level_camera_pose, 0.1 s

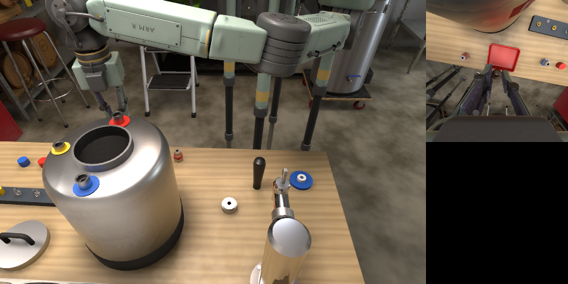R -240 390 503, 2 100 1, -99 2 -11, 19. Base. Camera 553, -3 69 72, 100 4 0
R440597376502600501401502489019 B500500500

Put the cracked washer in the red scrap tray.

R434603375500600499400500504015
